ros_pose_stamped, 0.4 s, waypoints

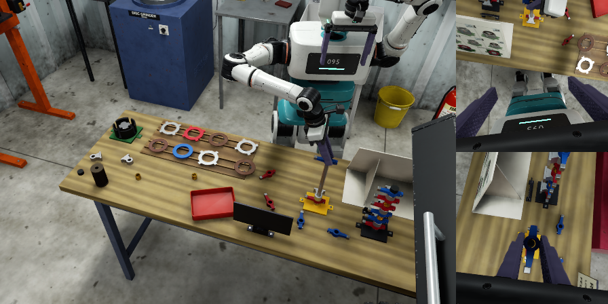R 520 -43 268, 12 41 -91, 96 -28 -1, 27. L 305 -13 533, 0 0 -100, 0 -100 0, 128. Base. Camera 1437 -371 1186, -71 -3 -70, -4 100 0
right_pose: {position: {x: 0.5203, y: -0.0430, z: 0.2675}, orientation: {x: -0.782, y: -0.584, z: -0.173, w: 0.133}}
right_gripper: {position: 0.0272}
left_pose: {position: {x: 0.3051, y: -0.0132, z: 0.5335}, orientation: {x: 1.000, y: 0.001, z: 0.000, w: 0.001}}
left_gripper: {position: 0.1280}
base: {forward: 0.0000, left: 0.0000, turn_left: 0.000}

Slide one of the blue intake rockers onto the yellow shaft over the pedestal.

right_pose: {position: {x: 0.5200, y: -0.0431, z: 0.1464}, orientation: {x: -0.782, y: -0.584, z: -0.173, w: 0.133}}
right_gripper: {position: 0.0000}
left_pose: {position: {x: 0.3050, y: -0.0132, z: 0.5335}, orientation: {x: 1.000, y: 0.001, z: 0.000, w: 0.001}}
